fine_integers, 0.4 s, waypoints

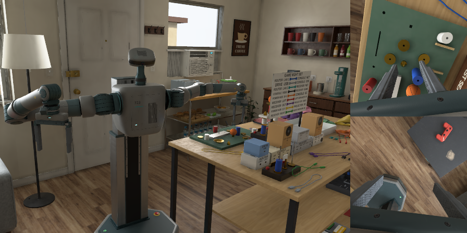R 283 -543 234, 0 0 -100, -63 -78 0, 128. L -29 913 130, 2 -2 -100, 84 54 1, 56. Base. Camera 1618 -765 712, -81 53 -24, 54 84 3
28329,-54318,23427,29588,-10475,58,12800,-2863,91321,13023,15026,27342,-90,5566,0,0,0

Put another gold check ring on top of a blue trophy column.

28333,-54273,23448,29575,-10473,40,12800,-5983,94548,7089,14401,27885,5,5566,-8,-3,1
